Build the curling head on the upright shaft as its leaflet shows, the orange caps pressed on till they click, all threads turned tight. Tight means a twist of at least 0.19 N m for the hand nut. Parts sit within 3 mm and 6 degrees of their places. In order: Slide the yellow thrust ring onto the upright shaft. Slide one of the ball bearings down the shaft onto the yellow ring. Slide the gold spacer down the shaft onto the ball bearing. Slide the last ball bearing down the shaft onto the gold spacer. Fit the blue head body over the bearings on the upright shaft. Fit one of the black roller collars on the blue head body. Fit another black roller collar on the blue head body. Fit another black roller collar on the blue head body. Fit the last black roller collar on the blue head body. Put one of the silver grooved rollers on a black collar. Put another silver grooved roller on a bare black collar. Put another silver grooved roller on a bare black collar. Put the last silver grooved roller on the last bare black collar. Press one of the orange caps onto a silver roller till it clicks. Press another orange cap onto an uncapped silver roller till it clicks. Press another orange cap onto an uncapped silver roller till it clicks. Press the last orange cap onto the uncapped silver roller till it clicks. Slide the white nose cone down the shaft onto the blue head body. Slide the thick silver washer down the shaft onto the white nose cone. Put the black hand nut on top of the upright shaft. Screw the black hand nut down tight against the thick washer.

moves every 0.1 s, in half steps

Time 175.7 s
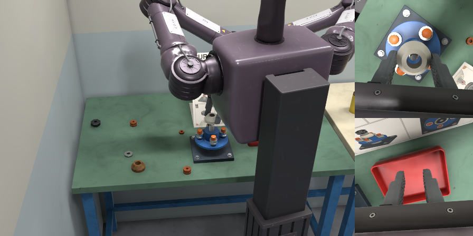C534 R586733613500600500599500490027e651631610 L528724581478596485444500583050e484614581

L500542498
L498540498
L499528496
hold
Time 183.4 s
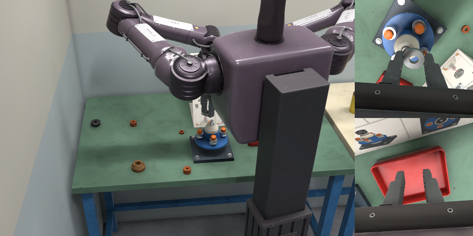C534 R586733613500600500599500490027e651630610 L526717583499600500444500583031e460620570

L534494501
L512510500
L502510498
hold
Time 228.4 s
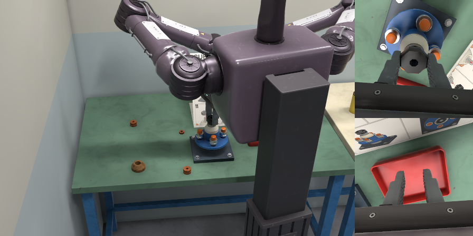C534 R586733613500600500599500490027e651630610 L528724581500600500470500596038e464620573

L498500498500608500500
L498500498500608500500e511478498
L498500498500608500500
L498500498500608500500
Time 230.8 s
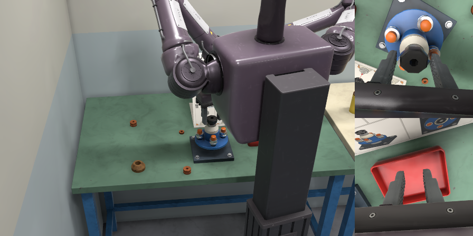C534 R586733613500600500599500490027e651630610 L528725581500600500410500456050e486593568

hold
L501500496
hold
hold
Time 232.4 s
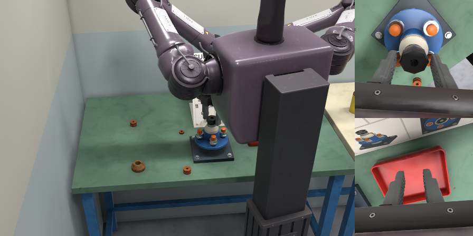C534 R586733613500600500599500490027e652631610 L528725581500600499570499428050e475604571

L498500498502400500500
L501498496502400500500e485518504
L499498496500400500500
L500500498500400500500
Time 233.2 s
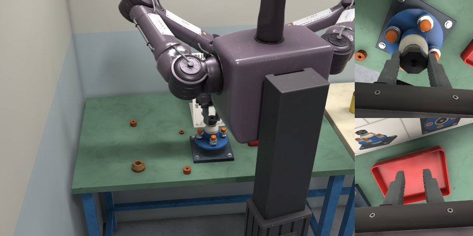C534 R586733613500600500599500490027e651630610 L528725581500600500590500544039e469611573

L499498496500498500490
L499498496500500500490
L499498496500502500490
hold
hold
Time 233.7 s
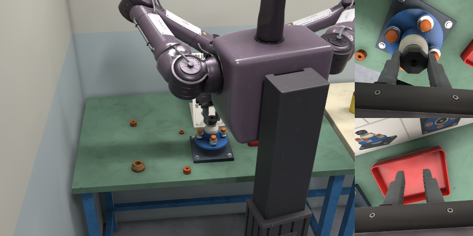C534 R586733613500600500599500490027e651630610 L528725581500600500590500544038e469611573

hold
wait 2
L499498496500542500500
L499498496500584500500
L499498496500598500500e517480497
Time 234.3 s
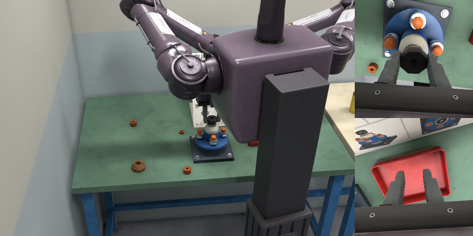C534 R586733613500600500599500490027e651630610 L528725581500600500600500505038e470610573

L499498496500598500500
L499498496500598500500
L499498496500600500500e519478497
L499498496500600500500
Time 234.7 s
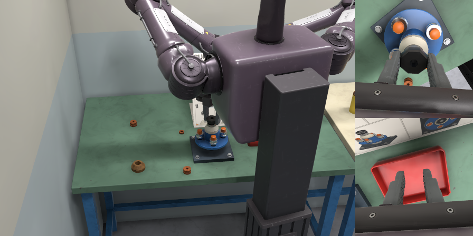C534 R586733613500600500599500490027e651630610 L528725581500600500576500435038e474605572

L499498496500598500500
L499498496500598500500e517480495
L499498496500598500500
L498498498500598500500
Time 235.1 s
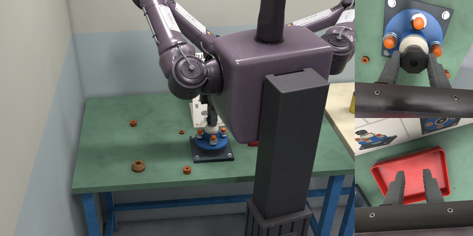C534 R586733613500600500599500490027e651631610 L528725581500600500510500400038e478601571

L498498498500598500500e521480495
L498498498500598500500
L498498498500594500500
L498498498500572500500e517486495
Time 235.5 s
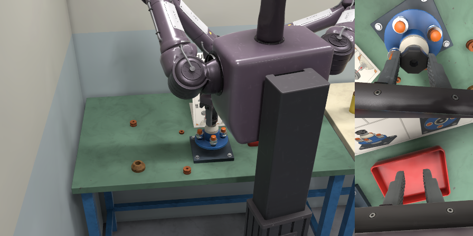C534 R586733613500600500599500490027e651631610 L528725581500600500443500418038e483597570

L498498498500548500500
L498498498500532500500
L498498498500522500500
L499498496500518500500
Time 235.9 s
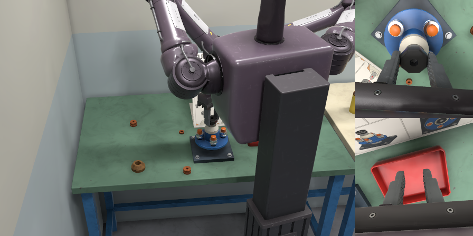C534 R586733613500600500599500490027e651631610 L528725581500600500428500430039e484595569

hold
hold
L501498496498506500517
hold
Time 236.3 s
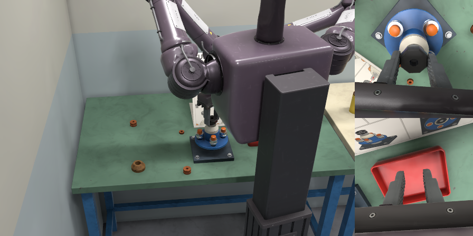C534 R586733613500600500599500490027e651631610 L528725581500600500427500431039e485595569

hold
hold
hold
hold
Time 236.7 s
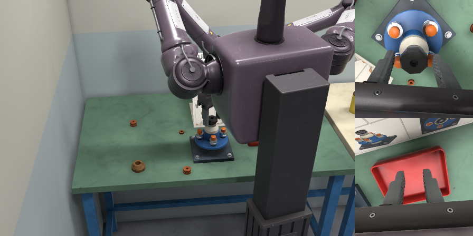C534 R586733613500600500599500490027e652631610 L529725581500600499426499433056e485595569

L498496498
L498472498
L501442496502500498524
L506420487e483452441
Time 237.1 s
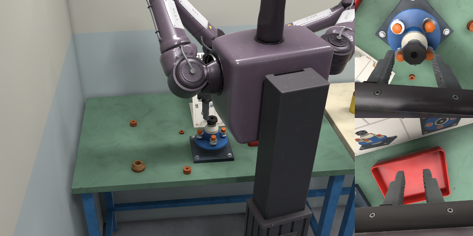C534 R586733613500600500599500490027e651631610 L529716581500600500426500433056e482591564

L514414478500500500500
L513430480
L510454485
L505476493
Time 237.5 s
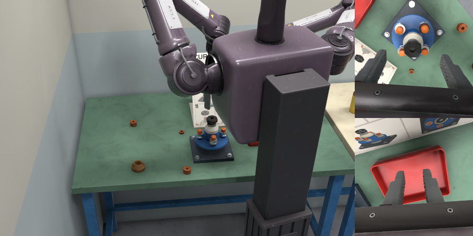C534 R586733613500600500599500490027e651631610 L532703577500600500426500433080e480583553

hold
hold
hold
hold
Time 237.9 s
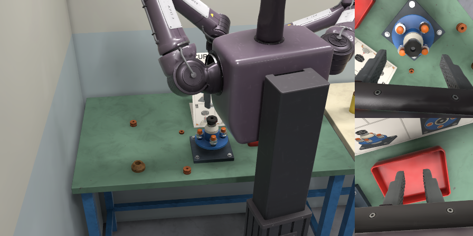C534 R586733613500600500599500490027e651631610 L532702578500600500426500433080e479583552

hold
hold
hold
hold
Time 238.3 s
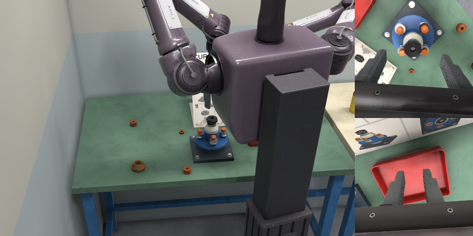C534 R586733613500600500599500490027e651631610 L532702577500600500426500433080e479583552

hold
hold
hold
hold
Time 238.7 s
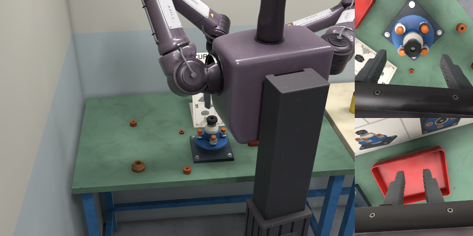C534 R586733613500600500599500490027e651631610 L532703577500600500426500433080e479583552

done
